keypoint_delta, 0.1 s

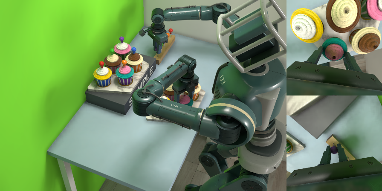R 52 1303 1597, 0 100 0, -57 0 82, 21. L 164 1287 1230, 0 100 0, 83 0 56, 71. Base. Camera 1381, -1 72 70, 100 2 0

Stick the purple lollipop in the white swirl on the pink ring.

R500485500497500504502500496 L499482499 B500500500
